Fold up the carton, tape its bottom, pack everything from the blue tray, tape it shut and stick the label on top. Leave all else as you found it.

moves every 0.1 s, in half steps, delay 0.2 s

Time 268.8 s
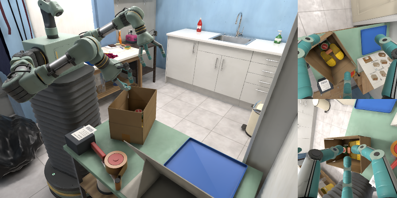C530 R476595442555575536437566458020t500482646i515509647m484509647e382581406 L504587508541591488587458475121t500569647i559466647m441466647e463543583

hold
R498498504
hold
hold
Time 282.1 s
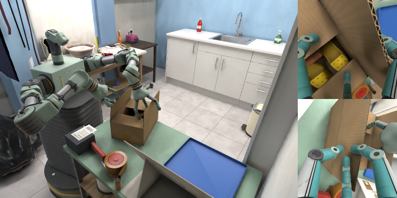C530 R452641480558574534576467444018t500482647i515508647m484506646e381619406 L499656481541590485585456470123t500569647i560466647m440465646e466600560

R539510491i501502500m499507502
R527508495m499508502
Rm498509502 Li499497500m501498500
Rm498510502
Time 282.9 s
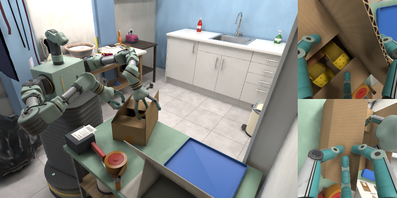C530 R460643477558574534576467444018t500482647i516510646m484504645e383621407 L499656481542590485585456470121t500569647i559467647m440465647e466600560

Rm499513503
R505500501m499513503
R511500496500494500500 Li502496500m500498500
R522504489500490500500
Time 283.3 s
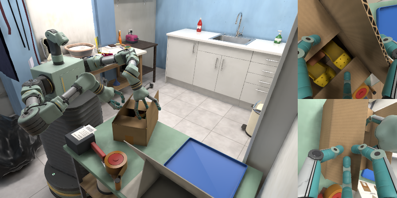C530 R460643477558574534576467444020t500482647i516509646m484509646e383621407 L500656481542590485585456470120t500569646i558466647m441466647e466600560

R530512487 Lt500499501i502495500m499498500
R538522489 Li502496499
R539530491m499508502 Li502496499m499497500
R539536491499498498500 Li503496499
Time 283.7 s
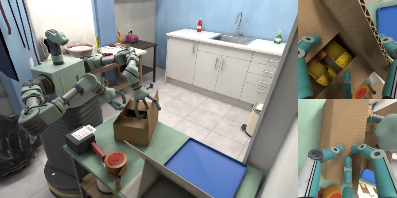C530 R462643476556574536578467447020t500482647i516509646m484511647e383622407 L500656481542590485585456470121t500569646i558466647m441466647e466600560

R534540494 Lt500498500m499497500
R529542494m496507502
R521544497 Li503497499m498497499
R517540497m494506503
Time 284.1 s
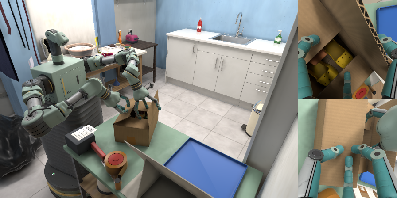C530 R468648474556574536578466448018t500482647i516509646m488511646e385625408 L500656481542590485585456470121t500569647i559465647m441466647e466600560

R509534499m493506503
R504528500t500499500m493504502 Li503498499
R503522501m495502501
R501518502m498495500
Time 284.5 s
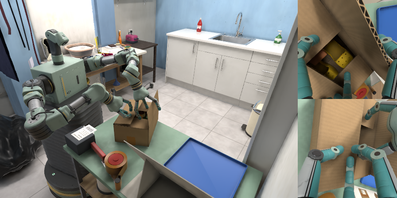C530 R471654473556574537579466448021t500483646i516509646m486516648e386629408 L500656481542590485585456470122t500569646i559464646m440465646e466600560

Rm503495498
Rt500496502m503494498 Lm499498500
R500512500m502493498 Li502499500
Rt500497502i498499500m501494499
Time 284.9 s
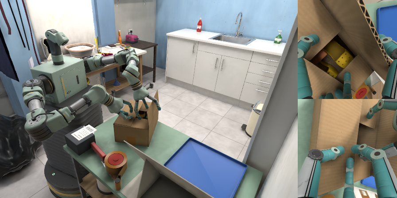C530 R471656473557574537578466448021t500485645i516509646m484516648e386630408 L499656481542590485585456470122t500569646i560465646m440465646e466600560

Rt500501500i494497497m505494497 Lt500499501
Rt500504499i490495495m508493496
Ri492496496m507495497 L498496504t500499501m499498500
Rt500493504i505503503m495502503 L498480504
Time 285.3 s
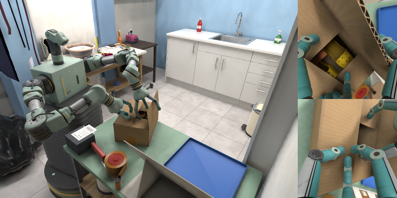C530 R471656474556574537579466448015t500486645i514508646m486509645e386630408 L499656481541590485585456470122t500569647i560465646m440465646e466600559

Rt500489505 L499466517504516507500i502499500
Rt500487505 L502458534509536515500i502499500
Rt500487505i503502501m493504503 L507456551514554524500t500500499i500501500m500500501
Rt500486506m493504503 L507458554515558526500t500501499i498501500m501501500
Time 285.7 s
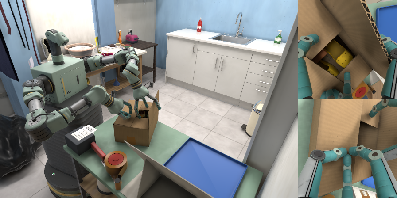C530 R472657473557574537578466448008t500489643i513507646m490506644e386630408 L499653481540590485585457469123t500568647i561465646m440464647e466598560

Rt500485506m492504503 L504470537511542519500m501502500
Rt500484506m492503503 L500482519
Rt500484506m492503503
Rt500483506m492502503 L499498503500502500500
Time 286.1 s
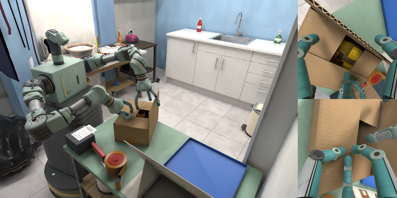C530 R472656473557574536578465448014t500487644i516509647m487509646e386630408 L500647489523596483576471442122t500568647i560465646m440465647e467595566

Rt500483506m492502503
Rt500482506
R499498503500500500500t500482506m492502502
Rt500481506
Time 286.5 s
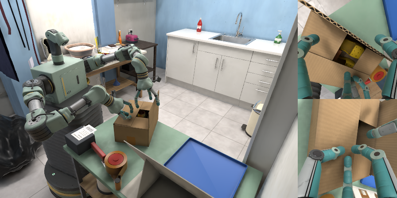C530 R472656473557573537578465448017t500486645i516509647m486509646e386630408 L500647489521596483575473439122t500569646i560465646m440466647e467595567

Rt500482505m493501502
hold
Rm498500501
Ri501500500 L498496504
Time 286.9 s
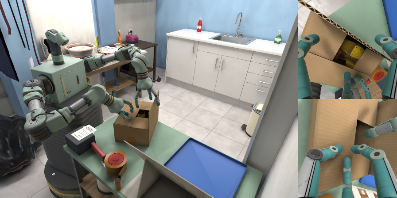C530 R472655472558573537578465448024t500480648i516509647m480511648e386629408 L500647489521596483575473439122t500569646i560465646m440466647e467595567

R496514505m499500500 L491496508501504502500
R496518505t500490502m500499499 L482494513502508503500
R494520506m501499499 L474496515502508503500
Rt500491502m502499499 L467498515502506503500
Rt500494502i499500499 L463502513502502503500
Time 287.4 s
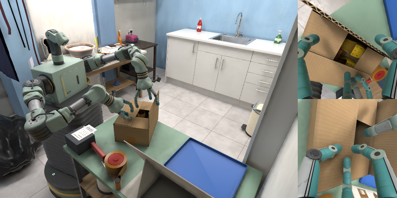C530 R472655472558573537578464448026t500478647i516509647m480511648e386630408 L499646490521596483574473438122t500569646i560465646m440466647e467595568

Rt500503499i494497497m507496497 L461504512503500505500
Rt500508497i489494494m512493494 L458508511503500505500
Rt500512495i485491491m516491491 L456512512505500504500t500496501
Rt500508497i489493494m511494494 L455518510506502506500
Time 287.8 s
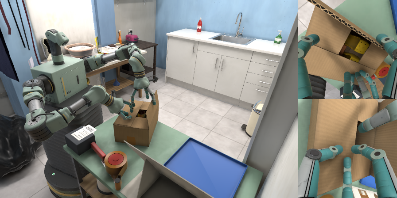C530 R472656473558573537578465448020t500481645i515509646m483510646e386630408 L493647492518597484573476436124t500572646i560465646m440466647e467594570

Rt500491505i509505505m492505505 L457522509507502508500t500491502
Rt500487507 L461526509511502514500t500490503
Rt500485507 L465530507516502519500t500488503
Rt500485506i505503502m493503503 L471530506520502523500t500487503
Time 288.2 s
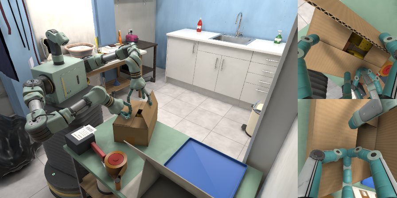C530 R472657473557573537578465448001t500491642i507503642m492504642e386631408 L487648493517598486574478436127t500576645i560465646m440466647e467594572

Rt500484506m493502502 L478532506523502523500t500487502
Rt500484506m493502502 L484530505522500524500t500489502
Rt500483506 L489528504522500524500
Rt500483506m494502502 L491524505516500519500
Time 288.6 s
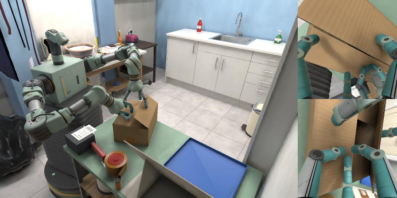C530 R472656473558573537578464448015t500487644i516509646m486509646e386630408 L482652494507600493575490434122t500569647i560465646m440466647e467594568

R496510505t500482506 L496520505512500512500
L497516507t500494501
Rt500482505m495501502
Rt500481505
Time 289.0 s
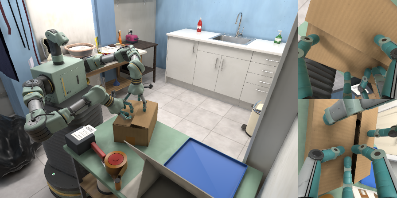C530 R472656472558573537577464448019t500485645i516509646m484510646e385630408 L481655494498600501575503434121t500567647i560465646m440466647e466596562

Rt500481505m495500502 L499506505t500495500
Rt500481505
Rm496500502
R481496500t500473504i507504500m489505501 L499496505t500494500i493504500m506504500
R450462486t500462501i514508500m479510500 L500474507t500495500i490506500m509505500
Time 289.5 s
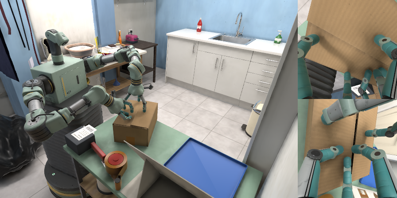C530 R472656472558572537577464448021t500482646i516509646m483510647e385630408 L481656494497600502575503433121t500567647i560465646m440466647e466596562

R414436472506506510500t500458499i516509500m475513499 L499452510i495503500m504502500
R386424465523516523500t500467497m489507499 L499436510i496503500m504502500
R372428464542532543500t500499499i506504500m496502499 L496432509501500502500m503502500
R369440468558546559500t500518501m503499500 L494432506499502503500t500496500
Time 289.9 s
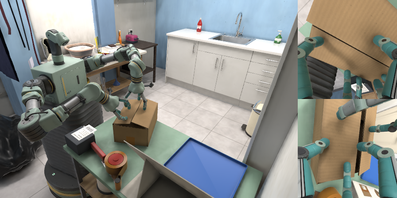C530 R464650469557574537578467446069t500445647i529516647m465520647e381627405 L481651495497600503575504434109t500565646i552469646m447469647e465594562

R374448472567556570500t500521501m504498500 L495434503497504502500t500495500
R383452476572562574500t500514500 L492434502495506503500t500497500i499501500
R393452477571564576500 L490436499491510505500t500494501i491505500m509505500
R405452477568568578500 L483444494488514507500t500493501i490506500m510506500
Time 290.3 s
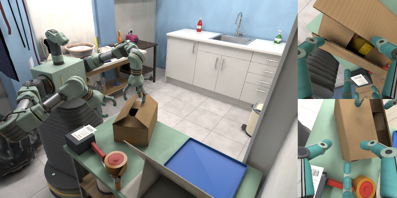C530 R443640463544576548564511424063t500458647i533519647m466519647e367624400 L480640496496600502574505433103t500561646i551471646m450471647e462588562

R417452475561570580500 L476454487480520510500t500498500i501499500m499499500
R433456473557572580500 L466468478474526511500
R447462469551574582500 L460476472469530514500m493496500
R461470465546576582500 L457482467465534516500
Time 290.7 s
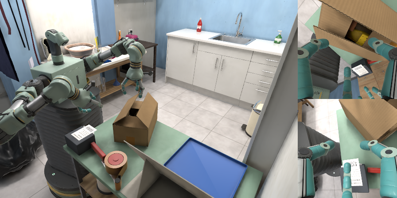C530 R428632459532572562515561422060t500462647i533519647m467519647e355624397 L477631494492600495568502426091t500556647i546474647m455474647e460584563

R473478458542578582500 L458480469463534515500
R483486452536580584500 L460478472462534514500
R493496449531582584500 L463476478459534510500
R502504445527584584500 L465474481459534510500
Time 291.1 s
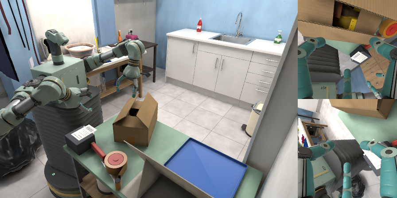C530 R421628453528568567453571448060t500462647i533519647m467519647e347623396 L470628487481596478553491415099t500558647i550471646m450471647e463587566

R511512440521586583500 L469474483460534507500
R518520436516588581500 L474476488459532506500
R525528432510590580500 L479476492458532504500
R528534430505592579500e521478504 L485476498457530502500
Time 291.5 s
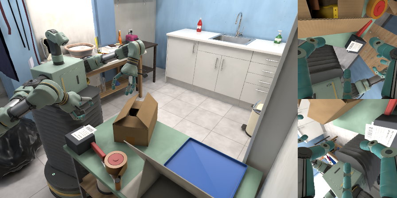C530 R422629443526571565409541492060t500462647i533519647m467519647e346621396 L465624483470588462536474411099t500558647i550471646m450471647e467593571

R532538428500596574500 L488476500456530500500
R532542425496598572500 L493478504456528496500
R533544422493600567500 L497482507455526494500
R532548421489602564500 L503488510454526490500
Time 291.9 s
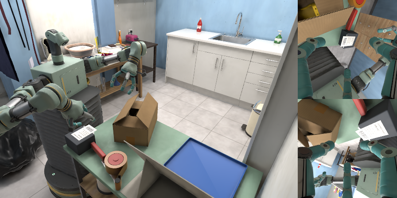C530 R427635430524581554410498543060t500462647i533519647m467519647e349618396 L462620481462576448521452415099t500558647i550471646m450471647e470600576

R531548419485604560500 L507492512453524488500
R528548418483606557500 L513496513454524485500
R528544418477608551500 L517502518455522483500
R526542419474610546500 L523512519457520479500
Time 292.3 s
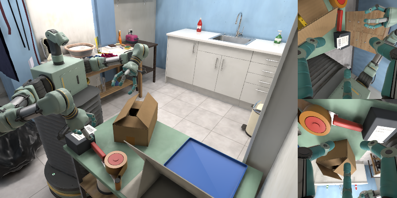C530 R432644416518591536454475585060t500462647i533519647m467519647e355615397 L463618482457564436505431428099t500558647i550471646m450471647e473609582

R525540420469610542500 L527522521458518476500
R521538422465610539500 L528526523459516473500
R517528434467594531500 L525522522463514478500
R509516457479562519500 L516514516
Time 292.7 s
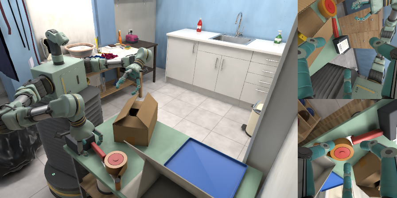C530 R437652401508599514520485597060t500462647i533519647m467519647e363613400 L467620485456552426488416448099t500558647i550471646m450471647e474619588

L507506508489504493500
R498500497497508502500
hold
hold
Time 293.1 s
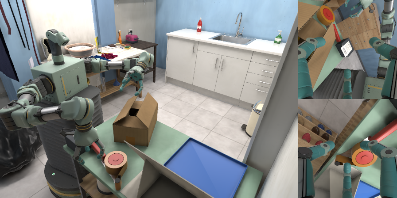C530 R438655393499600501553500585060t500462647i533519647m467519647e370611402 L470623487457545422479411460099t500558647i550471646m450471647e474626593

hold
hold
hold
R499496503
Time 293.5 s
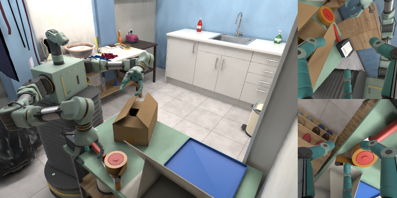C530 R438655394499600500553500585060t500462647i533519647m467519647e370611402 L470623486457546422478411460099t500558647i550471646m450471647e474626593

hold
L498496504
R499498503
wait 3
B500506497
B501516490
B502529482
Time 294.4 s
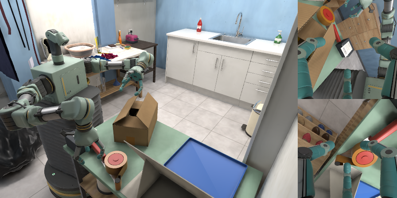C530 R438655394499600501553500585060t500462647i533519647m467519647e370611402 L469623486457546422478411460099t500558647i550471646m450471647e474626593

B503541475
B504552470
B505561465
B505566461
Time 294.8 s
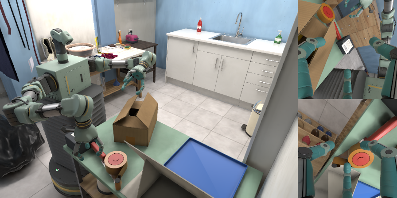C530 R436655400499600501557500582060t500462647i533519647m467519647e369611411 L472623491453546424476411461099t500558647i550471646m450471647e481626597

B506568459
B506568459
B506566461
B505561464
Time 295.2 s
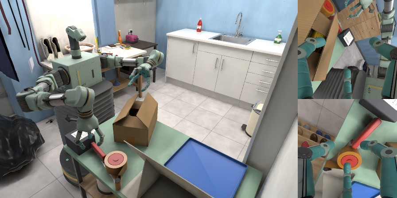C530 R434655416499600501566500575060t500462647i533519647m467519647e368611432 L480622502445545430472411464099t500558647i550471646m450471647e499626605

B504554468
B503544474
B502532481
B501519489
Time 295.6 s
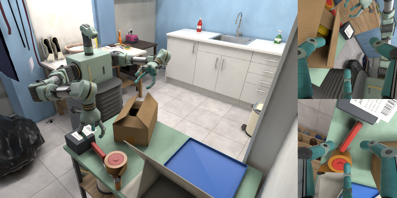C530 R433655429499600501573501568060t500462647i533519647m467519647e369611453 L488623511438545436469411467099t500558647i550471646m450471647e518626611

hold
hold
hold
hold
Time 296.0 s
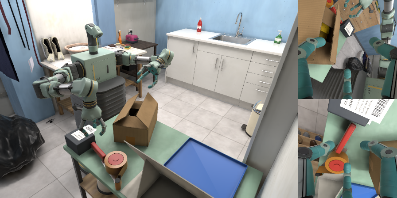C530 R433655433499600501575501566060t500462647i533519647m467519647e370611461 L490623513436545438468411468099t500558647i550471646m450471647e524626613

hold
R516536495
R529576483499500498500
R539614472
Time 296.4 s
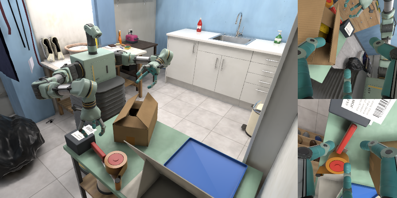C530 R433655433499600501575500566060t500462647i533519647m467519647e370611460 L489623513437546438468411468099t500558647i550471646m450471647e524626613

R541618471
R531606482
R516588493497500499500
R504576500
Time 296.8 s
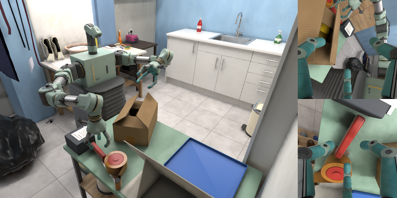C530 R439673428499600501575500566060t500462647i533519647m467519647e376620460 L489623513437546438468411468099t500558647i550471646m450471647e524626613

R499568503
R497548502
R498526501
hold
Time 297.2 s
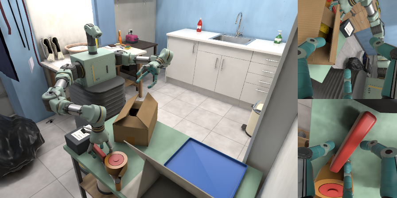C530 R440686428499600500575500566059t500462647i533519647m468519646e378628460 L489622513437546438468411468099t500558647i550471646m450471647e524626613

Rt500504500i497498500m503498500
Rt500505500i496497500m504497500
R499496503t500505500
Rt500505500i496498500m504498500
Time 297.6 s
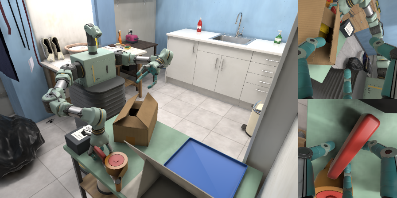C530 R440689427500600500575500566056t500464647i532518647m469518646e377630460 L489623513437546438468411468099t500558647i550471646m450471647e524626613

Rt500505500i496498500m504498500
Rt500505500i496498500m504498500
Rt500505500i496498500m504498500
Rt500505500i496498500m504498500
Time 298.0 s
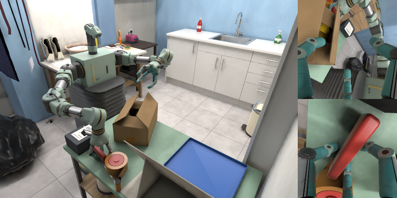C530 R440689427499600500575500566045t500470647i527516646m474515646e377630460 L489623513437546438468411468099t500558647i550471646m450471647e524626613

Rt500505500i496498500m504498500
Rt500501500i496498500m504498500
Rt500499500i496498500m504498500
Ri496498500m504497500
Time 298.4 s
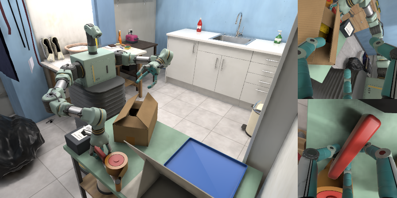C530 R440688427499600500575500566034t500475647i523513646m478513646e377630460 L489623513437546438468411468099t500558647i550471646m450471647e524626613

Ri496497500m504497500
Ri496497500m504497500
Ri496497500m499500500
Ri495497500m499500500
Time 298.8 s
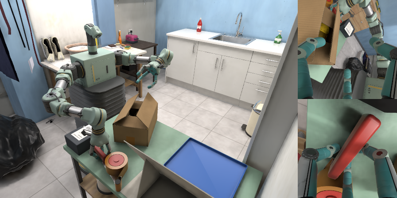C530 R440688427499600500575500566029t500474647i519511647m482511647e377630460 L489623513437546438468411468099t500558647i550471646m450471647e524626613

Ri495497500
Ri495496500
Ri494496499
Ri494495499
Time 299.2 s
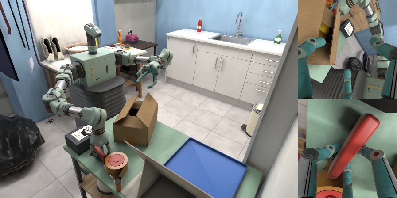C530 R440688427499600500575500566027t500473647i515509648m482511647e377630460 L489623513437546438468411468099t500558647i550471646m450471647e524626613

Ri493495499
Ri493495499
Ri493495499
Rt500507498i490493494m508496497
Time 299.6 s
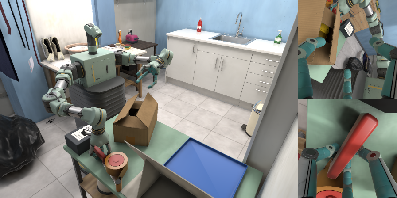C530 R440688427499600500575500566025t500473647i511507648m482510647e377630460 L489623513437546438468411468099t500558647i550471646m450471647e524626613

Rt500519492i477485482m522487487
Rt500530484i467479467m533481475
Rt500532482i467477465m530482474
Rm526483477
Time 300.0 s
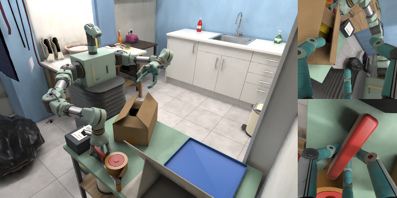C530 R440689427499600500575500566013t500475646i503506646m491507643e377630460 L489623513437546438468411468099t500558647i550471646m450471647e524626613

Ri470478468
Rm525483478
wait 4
R497494502
hold
hold
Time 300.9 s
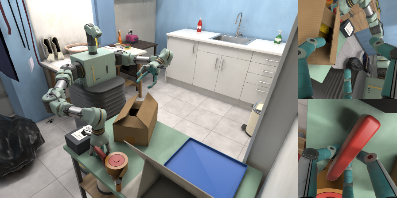C530 R440689427499600500575500566010t500476645i502506645m493507642e377630460 L489623513437546438468411468099t500558647i550471646m450471647e524626613

hold
Rt500524489i474481476m521486484
Rt500533487i476482482m519487488
Rt500544489i485489493m511491500
Rt500551487i500499505m499497509
Rt500551484i513504508m495499510
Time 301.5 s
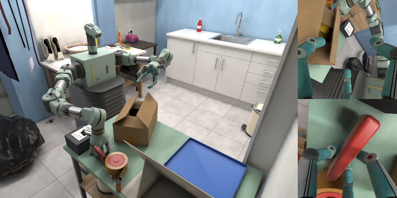C530 R440688427499600500575500566011t500477646i503507646m492507642e377630460 L489623513437546438468411468099t500558647i550471646m450471647e524626613

R500500504500500500500t500544481i506498504m495494506
Rt500543476i510491503m496487502
Rt500529486i502491501m499489501
Rt500524488i480477490m522475489
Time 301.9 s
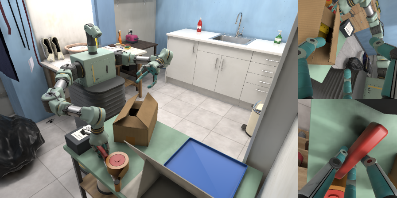C530 R440687427500600499575501566025t500495653i507528654m488526654e377629460 L489622513437546438468411468099t500558647i550471646m450471647e524626613

Rt500520488i454452443m550454440
R500506504t500511486i464455390m538457384
Rt500509484i494475371m510476369
Rt500521480i498488372m505489370
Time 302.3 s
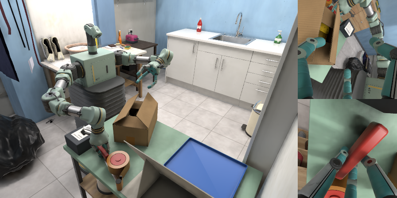C530 R440687427500600499575500566020t500492654i503523651m492522653e377629460 L489623513437546438468411468099t500558647i550471646m450471647e524626613

Rt500520486i497496376
Rt500528484i499503381m504507376
Rt500525483i513503394m501521388
Rt500521488i516505399m496520402
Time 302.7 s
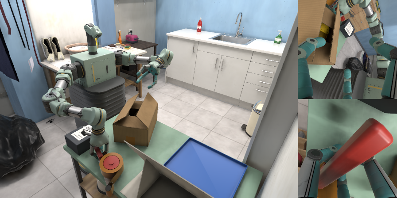C530 R440689427499600500575501566022t500476649i487497628m495481633e377630460 L489623513437546438468411468099t500558647i550471646m450471647e524626613

Rt500502500m467521431
Rt500501502i524515422m460523430
Rt500503500i524515423m454525430
Rt500503499i525515423m453525430
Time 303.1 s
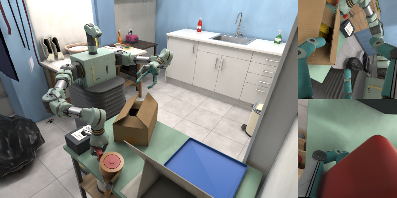C530 R440689427499600501575500566021t500498635i480488600m525482588e377630460 L489623513437546438468411468099t500558647i550471646m450471647e524626613

Ri525515424m452524430
R495488508i523514423m452524430
R475468524i522513423m453523431
R456442543i521512423m453523431
